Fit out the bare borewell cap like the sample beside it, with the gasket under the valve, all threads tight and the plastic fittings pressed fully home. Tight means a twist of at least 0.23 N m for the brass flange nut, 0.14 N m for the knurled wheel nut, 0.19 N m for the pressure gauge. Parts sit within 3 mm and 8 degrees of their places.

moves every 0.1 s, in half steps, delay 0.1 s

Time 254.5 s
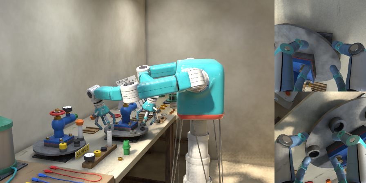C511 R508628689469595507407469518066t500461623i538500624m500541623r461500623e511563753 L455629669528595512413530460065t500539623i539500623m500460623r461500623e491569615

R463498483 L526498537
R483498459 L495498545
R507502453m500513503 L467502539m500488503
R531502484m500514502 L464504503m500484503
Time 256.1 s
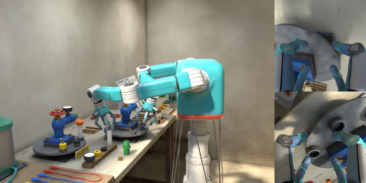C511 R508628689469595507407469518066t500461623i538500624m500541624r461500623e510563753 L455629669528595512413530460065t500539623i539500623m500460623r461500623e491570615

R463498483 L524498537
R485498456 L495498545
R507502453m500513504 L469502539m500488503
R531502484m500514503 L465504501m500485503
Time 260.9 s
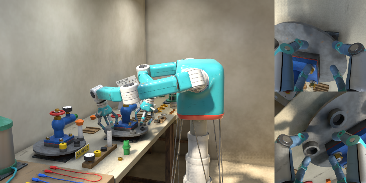C511 R505628690470595507407469518056t500461623i538500624m500531622r461500623e511562756 L459629670528595511413530460057t500539623i539500623m500468621r461500623e491569610

R508500457m500513502 L467502539m500488503
R533502485m500513502e501516481 L465504501m500485503
R543498516m500505500 L481496466m500493501
R519496536m500501500 L512494458m500499500
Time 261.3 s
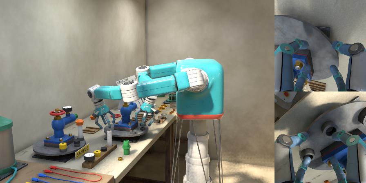C511 R508629684470595507407469518066t500461623i538500624m500540623r461500623e510563749 L453629673528595512413531460065t500539623i539500623m500460623r461500623e491569620

R485496541m500498500 L537496476e499514440
R463498516 L540498511m500502500
R463498483 L524498537
R485498458 L495496545
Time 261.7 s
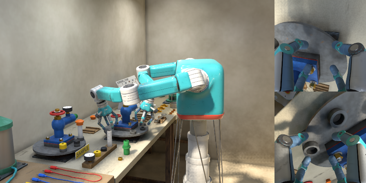C511 R505628690470595507407469519056t500461623i538500624m500531622r461500623e511563756 L459629670528595511413530460057t500539623i539500623m500468621r461500623e491570610

R509502454m500513503 L467502539m500487503
R532502486m500513502 L463504501m500484503
R543496516m500505500 L479496466m500492501
R519496534m500500499 L512494458m500499500
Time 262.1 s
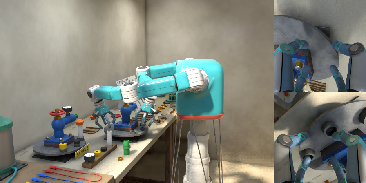C511 R509628685469595507407469518066t500461623i538500624m500541624r461500623e510563751 L452629672528595512413531460066t500539623i539500623m500459623r461500623e491569618

R485496539m500498500 L537498476m500502500
R463498516 L538498511
R463498483m500499500 L526496537
R485496458 L495496545500500500500
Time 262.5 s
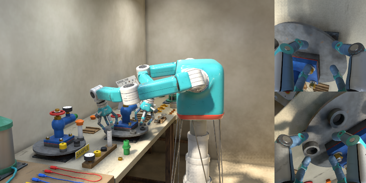C511 R505628690470595507407469519057t500461623i538500624m500531622r461500623e511562756 L458629670528595511413530460057t500539623i539500623m500468622r461500623e491570610

R507500455m500512503 L467502539m500488502
R532502486m500512502 L466504502m500484503
R543498516m500505501 L481496466m500493501
R521496534m500501500 L512494456m500499500
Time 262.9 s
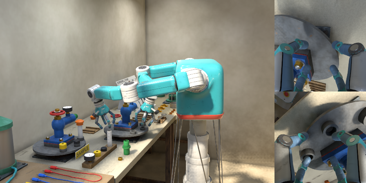C511 R508629684469595507407469518065t500461623i538500624m500540624r461500623e510563749 L453629674528595511413530460065t500539623i539500623m500460623r461500623e491569620

R485498541m500498500 L537498476
R463498516 L538498511
R461496483 L524498537
R485496456 L495498545
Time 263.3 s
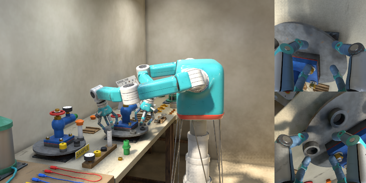C511 R505628689470595507407469519054t500461623i538500624m500528621r461500623e510562755 L459629671528595511413530460053t500539623i539500623m500472620r461500623e491570612

R509500452m500513502 L469500539m500488503
R533502485m500513502 L465504501m500484503
R543498516m500505500 L479496466m500493501
R519496536m500501500 L510496458m500499500
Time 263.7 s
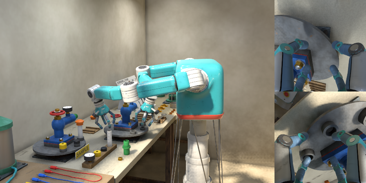C511 R508629684469595507407469518066t500461623i538500624m500540623r461500623e510563749 L453629673528595511413530460065t500539623i539500623m500460623r461500623e491569620

R485496541m500498500 L537498476m500502500
R463498516 L540498511
R461498483 L526496537
R485496456 L495498545
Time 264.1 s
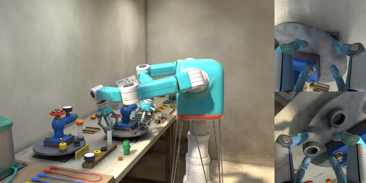C511 R505629690470595508407469519057t500461623i538500624m500531622r461500623e510562756 L459629670528595511413530460057t500539623i539500623m500468621r461500623e491570610

R509500452m500512503 L467502539m500487503
R533502485m500513502e501514481 L463504501m500484503
R543498516m500505500 L479496466m500493501
R519496534m500501500 L512494458m500499500
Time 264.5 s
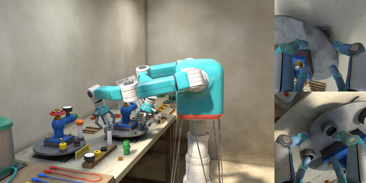C511 R508629684470595507407469518065t500461623i538500624m500540624r461500623e510563749 L453629674528595511413530460065t500539623i539500623m500460623r461500623e491569620

R483498539m500498500 L537498476
R463498516m500498500 L538498511m500502500
R463496483 L526498537
R485496458 L495498545
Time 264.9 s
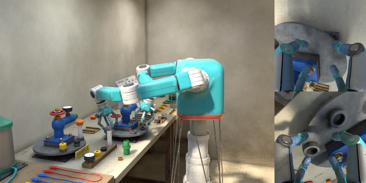C511 R505629690470595508407469519057t500461623i538500624m500531622r461500623e511562756 L458629670528595511413530460057t500539623i539500623m500468622r461500623e491570611

R509500454m500512503 L467502539m500487503
R532502486m500513502 L466504502m500484503
R543498516m500505500 L481496466m500493501
R521496534m500501500 L512494456m500499500
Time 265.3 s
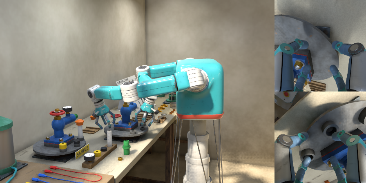C511 R508629685469595507407469518065t500461623i538500624m500540624r461500623e510563749 L453629674528595511413530460065t500539623i539500623m500460623r461500623e491569620

R485496539m500498500 L537496476
R463498516 L538498511
R461498483 L524498537
R485496458 L495498545
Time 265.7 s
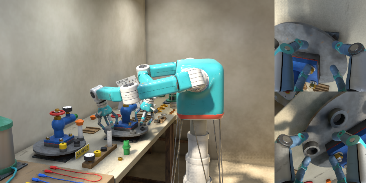C511 R505629690470595508407469519057t500461623i538500624m500532622r461500623e511562756 L459629670528595511413530460058t500539623i539500623m500467622r461500623e491569610

R509500452m500512502 L467500541m500489502
R532502486m500512502 L464504505m500484503
R543496516m500504500 L479496466m500493501
R519496534m500501500 L512494458m500499500
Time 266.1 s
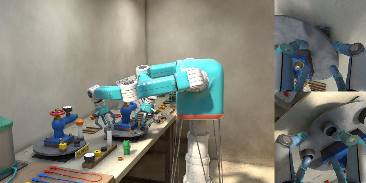C511 R508629685469595507407469518065t500461623i538500624m500539623r461500623e510562749 L453629674528595511413530460064t500539623i539500623m500461623r461500623e491569620

R485498539m500499500 L537496476e501514438
R463498516 L538498511
R461498483 L524498537
R485498456 L495498547
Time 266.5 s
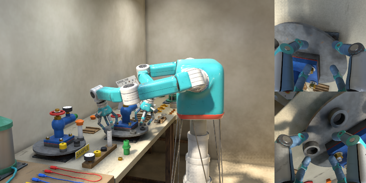C511 R505629690470595508407469519057t500461623i538500624m500531622r461500623e510562756 L459629670528595511413530460057t500539623i539500623m500468621r461500623e491570611

R509498446m500512503 L464500544m500488503
R534502496m500513502e501516489 L457504511m500484504
R551496532m500504500e502510524 L469496477m500492501
R540496529m500500499 L485494475m500499500
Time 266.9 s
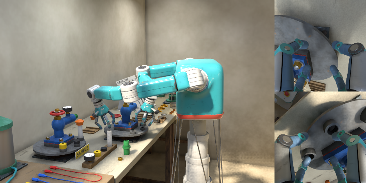C511 R508629686470595507407469518066t500461623i538500624m500540624r461500623e510563750 L452629674528595511413531461065t500539623i539500623m500460624r461500623e492569621

R515498511m500498500
Lm500502500
hold
hold
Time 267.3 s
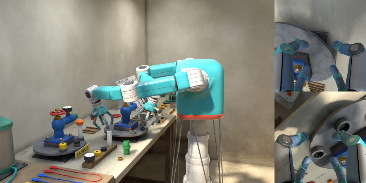C511 R512629689469595507407469518065t500461623i538500624m500539623r461500623e510563753 L450629672528595511413530460065t500539623i539500623m500460623r461500623e492569621

hold
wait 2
L501496498
hold
hold
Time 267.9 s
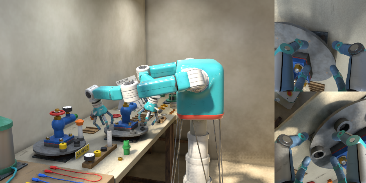C511 R512629689470595507407469518065t500461623i538500624m500539623r461500623e510563753 L451629672528595511413530460064t500539623i539500623m500461623r461500623e491569620

hold
R506470499498502500500 L498472499502504501500
R510440498496508501500 L495448495505512503500
R510412498491526498500 L500438490511536510500
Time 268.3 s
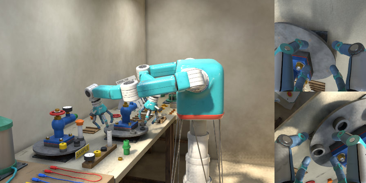C511 R512623688469595506407469521065t500461623i538500624m500539623r461500623e510560754 L450624671527595512412530464064t500539623i539500623m500461623r461500623e491566619

R506396499484548494500 L508448482517560516500
R502388500477566491500 L518466467521580519500
R500388502477574489500e502436516 L526484456524590523500
R489394505479580489500 L530496453522594523500
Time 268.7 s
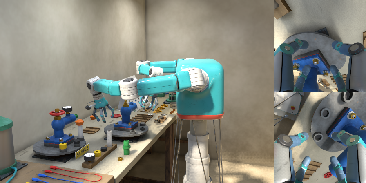C511 R513603688476597504421478557065t500461623i538500624m500539623r461500623e510554756 L452617666522597512403521511064t500539623i539500623m500461623r461500623e490563610

R477400506479586489500 L528498454520596524500
R456420513480588486500 L527498458519596526500
R435440520482590484500 L525500461519598526500
R420466524483592484500 L526502463515598525500
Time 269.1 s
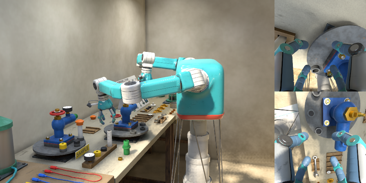C511 R506584690487599500470496595065t500461623i538500624m500539623r461500623e511543760 L458617657513598515433498574064t500539623i539500623m500461623r461500623e493565593

R414486526485592483500 L528502464513598526500
R412500528489592482500 L531500467511598526500
R414508526493594481500 L534500471509598529500
R414516526495594481500 L535502477505598530500
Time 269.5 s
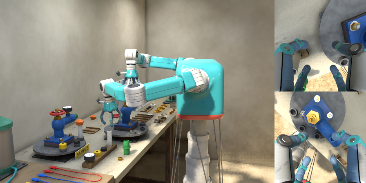C511 R488582696499600495538505592065t500461623i538500624m500539623r461500623e512543765 L464618650505598517502483599064t500539623i539500623m500461623r461500623e497565580

R414522526499592480500 L538502480503598528500
R416528525501590479500 L542502487501598529500
R418536525503590479500 L545502491499598529500
R425552523505588478500 L547502498497598530500
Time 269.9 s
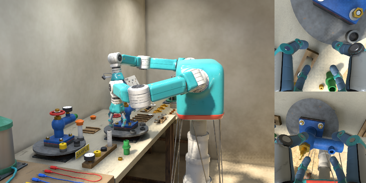C511 R469587701511599491588495547065t500461623i538500624m500539623r461500623e511546760 L472619646496598518570490570064t500539623i539500623m500461623r461500623e502565571

R437568520509586477500 L547502505495598530500
R458586515511582477500 L548502509493596531500
R477598508511578479500 L549502513491596531500
R492604502512568481500 L554504517489596532500
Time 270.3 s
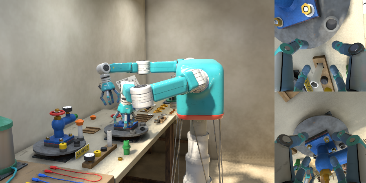C511 R458604705522597487596476485065t500461623i538500624m500539623r461500623e510552748 L482620647488597520599511506064t500539623i539500623m500461623r461500623e504564567

R504600499510556483500 L555506521487594532500
R509582496508534490500 L555510523487586530500
R509560496503514497500 L551516524486572526500
R505530497 L541524523491544515500
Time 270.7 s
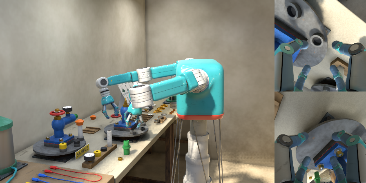C511 R458624704527595485582469452065t500461623i538500624m500539623r461500623e511563738 L493622652480595522576529442064t500539623i539500623m500461623r461500623e504564568

R504508499500500500500 L526530520497516505500
L513522511
R501496498 L505506503500500500500
L502498500
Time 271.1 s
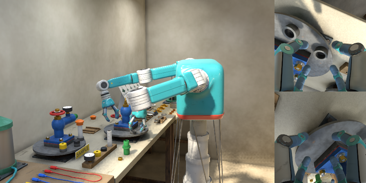C511 R458627704527595484582469451065t500461623i538500624m500539623r461500623e512566737 L497628656479595522566531432064t500539623i539500623m500461623r461500623e502569572

hold
hold
hold
R515500486 L507500529
R532502478 L508504556500498498500
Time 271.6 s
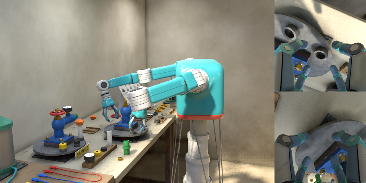C511 R459627704527595485582469451065t500461623i538500624m500539623r461500623e512566737 L497628656479595522566531432064t500539623i539500623m500461623r461500623e502569572

R545502491 L485502545
R550498510 L460498512
R534498531 L463498474
R509506545m500514503 L476500452m500486502
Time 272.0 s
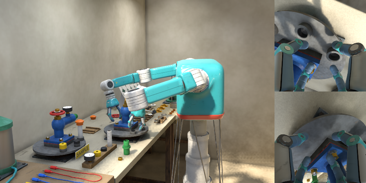C511 R467626703526595484582470451050t500461623i538500624m500525620r461500623e511567751 L495628663480595523566530431050t500539623i539500623m500476620r461500623e498571580

R473506525m500517503 L512502464m500482503
R456498499m500507501 L541498490m500492501
R477494467m500501500 L538498519500500500500m500499500
R505496455 L512498540m500502500
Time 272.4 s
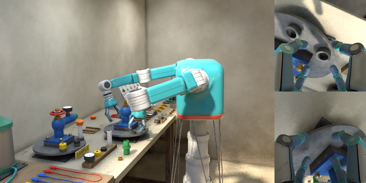C511 R461628706527595484582469451067t500461623i538500624m500541624r461500623e511567750 L498628658479595522567530432067t500539623i539500623m500458623r461500623e501570574

R531498474 L478498534
R544498503m500499500 L457496511m500502500
R533500533 L463498474m500496501
R507506546m500515503 L475502451m500488503
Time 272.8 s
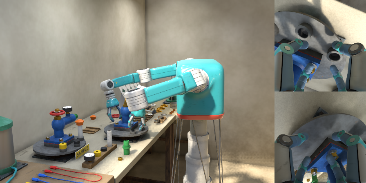C511 R467626703526595484582470451050t500461623i538500624m500525620r461500623e511567751 L495628663480595523566531431051t500539623i539500623m500474620r461500623e498571580

R473506525m500516503 L509504461m500483504
R456498499m500506501 L541498490m500492501
R478494470m500501500 L538496521m500499500
R505496455m500498500 L513498542
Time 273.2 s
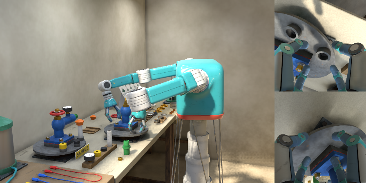C511 R461628706527595484582469451067t500461623i538500624m500541624r461500623e511567749 L498628658479595522567530432066t500539623i539500623m500459624r461500623e501570574

R531498474 L478498534
R544498503 L457498511
R534500535 L463498474
R510504549m500515503 L475500449m500489502
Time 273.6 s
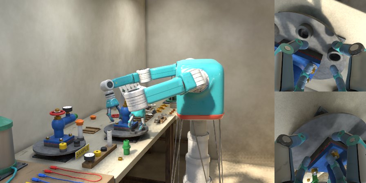C511 R466626703526595484582470451050t500461623i538500624m500524620r461500623e511567751 L495628664480595523565531431052t500539623i539500623m500474620r461500623e498571580

R473504525m500517503 L506504459m500484503
R456500499m500506501 L538500488m500492501
R478496470m500501500 L538496521m500498500
R505496455m500498500 L515496542m500501500
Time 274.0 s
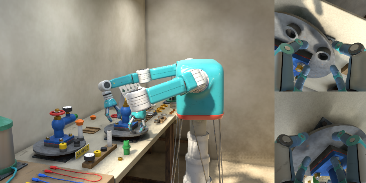C511 R461628706527595484581469451067t500461623i538500624m500541624r461500623e511567749 L498629658479595522567530432066t500539623i539500623m500459623r461500623e501570574

R531498474 L478498534m500502500
R544498503 L457498511
R534500535 L463498474
R508506549m500515503 L475502449m500489502
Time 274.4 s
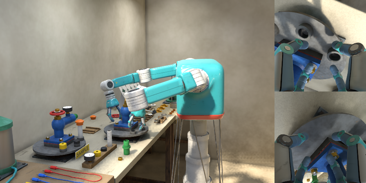C511 R467627703526595484582470451050t500461623i538500624m500524620r461500623e511567751 L495628664480595523565531431051t500539623i539500623m500474620r461500623e498571580

R473506525m500517503 L509504461m500484503
R456498499m500506500 L541500490m500493501
R478494468m500501500 L536496522m500498500
R505496455m500498500 L513496542m500501500
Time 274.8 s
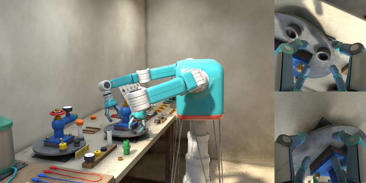C511 R461628706527595484581469451067t500461623i538500624m500541623r461500623e511567749 L498629658479595522567530432066t500539623i539500623m500460623r461500623e501570574

R531498474m500498500 L478498534
R545498505 L459498510
R534500535 L463498474
R510506547m500514503 L475502449m500489502
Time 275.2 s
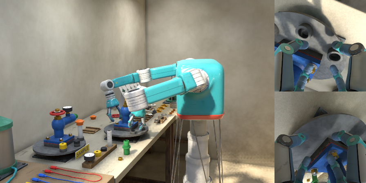C511 R467627703526595484582470451051t500461623i538500624m500525620r461500623e511567751 L495628664480595523565531431052t500539623i539500623m500473620r461500623e498571580

R473504523m500516503 L506504459m500484504
R456498499m500506501 L540500488m500492501
R478496470m500501500 L538496521m500499500
R505496455m500498500 L513496542
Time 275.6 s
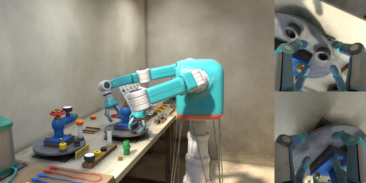C511 R461628706527595484582469451067t500461623i538500624m500541624r461500623e511567749 L498629658479595522567530432066t500539623i539500623m500459623r461500623e501570574

R531498474 L478498534
R544498503m500499500 L459498510
R534500535 L463498476
R510504549m500516503 L475502451m500489503
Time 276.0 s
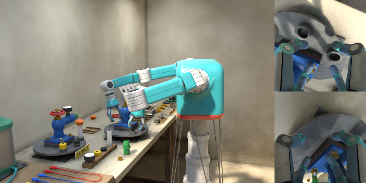C511 R467627703526595484581470451049t500461623i538500624m500524620r461500623e511567751 L495628663480595523566531431051t500539623i539500623m500474620r461500623e498571580

R473504525m500517503 L509504461m500484504
R456498499m500506501 L540500488m500492501
R478496468m500501500 L536496522m500499500
R505496455m500498500 L513496542
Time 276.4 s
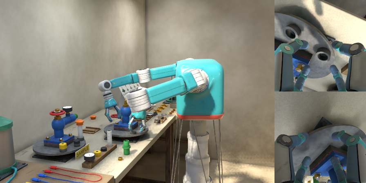C511 R461628706527595484582469451067t500461623i538500624m500541624r461500623e511567749 L498629658479595522567530432066t500539623i539500623m500459623r461500623e501570574

R531498474 L478498534
R544496503m500499500 L459498510
R534500535 L463498474
R510504549m500516503 L475502451m500489502
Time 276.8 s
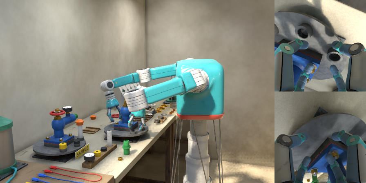C511 R467627703526595484582470451050t500461623i538500624m500524620r461500623e511567751 L495628663480595523566531431051t500539623i539500623m500474620r461500623e498571580

R473504525m500517503 L509504461m500483503
R456498497m500506501 L540500488m500492501
R478496468m500501500 L536496522m500498500
R505496455m500498500 L513496542m500502500
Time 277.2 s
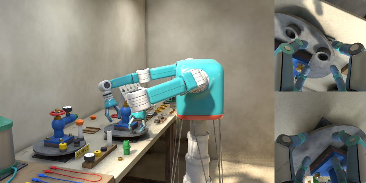C511 R462628704527595484582469451067t500461623i538500624m500541624r461500623e511567746 L498629659479595522567530432066t500539623i539500623m500459623r461500623e500571576

R529498476 L478496534
R544496503m500499500 L459498510
R534500535e506514573 L463498474
R510504549m500515503 L475502451m500489503
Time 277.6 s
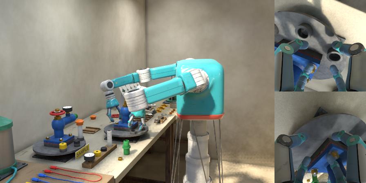C511 R467627703526595484582470451050t500461623i538500624m500524620r461500623e511567751 L495628663480595523566531431051t500539623i539500623m500474620r461500623e498571580

R473504525m500516503 L509504463m500484504
R456498499m500506500 L540500488m500492501
R478496468m500501500 L536496520m500498500
R505496455 L515496542m500501499
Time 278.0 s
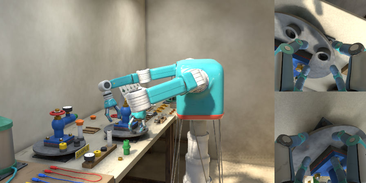C511 R461628706527595484582469451067t500461623i538500624m500541624r461500623e511567749 L498629658479595522567530432066t500539623i539500623m500459624r461500623e501570574

R531498474m500498500 L480498534
R544498503 L457498511m500502500
R534500535 L461498477m500497501
R511502551m500515503 L473502451m500489503
